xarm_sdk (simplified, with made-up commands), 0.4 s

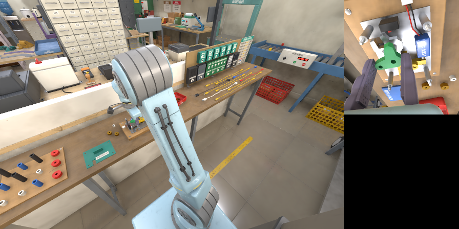R 521 11 71, 0 -1 -100, 100 2 0, 35. Base. Camera 7 135 541, 60 -44 -67, -59 -81 0
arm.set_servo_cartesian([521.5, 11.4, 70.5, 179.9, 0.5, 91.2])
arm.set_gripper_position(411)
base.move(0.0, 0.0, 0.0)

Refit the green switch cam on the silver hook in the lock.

arm.set_servo_cartesian([522.1, 12.5, 68.6, 180.0, 0.5, 90.7])
arm.set_gripper_position(0)
base.move(0.0, 0.2, 0.0)
